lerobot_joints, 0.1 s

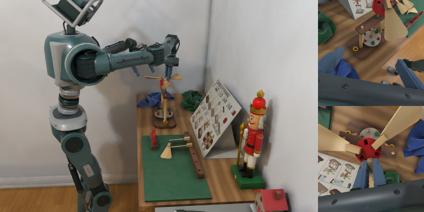R joints 93 4 -89 56 96 -97 -138, 540 -9 267, -9 -1 -100, -19 98 1, 10. L joints 44 51 -36 111 88 -75 -28, 466 153 258, 21 -64 -74, -95 -32 0, 110. Torso joints 486. Base. Camera -176 -1421 773, 39 83 -40, 91 -42 1
{"right_j1.pos": 93.2, "right_j2.pos": 4.0, "right_j3.pos": -88.9, "right_j4.pos": 56.1, "right_j5.pos": 95.9, "right_j6.pos": -96.6, "right_j7.pos": -138.2, "right_grip.pos": 9, "left_j1.pos": 43.6, "left_j2.pos": 50.7, "left_j3.pos": -35.7, "left_j4.pos": 111.1, "left_j5.pos": 88.2, "left_j6.pos": -74.7, "left_j7.pos": -27.7, "left_grip.pos": 100, "t1.pos": 485.7, "forward.pos": 0.0, "left.pos": 0.0, "turn_left.pos": 0.0}

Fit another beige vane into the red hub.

{"right_j1.pos": 93.2, "right_j2.pos": 4.0, "right_j3.pos": -89.0, "right_j4.pos": 56.1, "right_j5.pos": 95.9, "right_j6.pos": -96.6, "right_j7.pos": -138.3, "right_grip.pos": 0, "left_j1.pos": 43.6, "left_j2.pos": 50.7, "left_j3.pos": -35.7, "left_j4.pos": 111.1, "left_j5.pos": 88.2, "left_j6.pos": -74.7, "left_j7.pos": -27.7, "left_grip.pos": 100, "t1.pos": 485.7, "forward.pos": -0.1, "left.pos": 0.2, "turn_left.pos": 0.0}
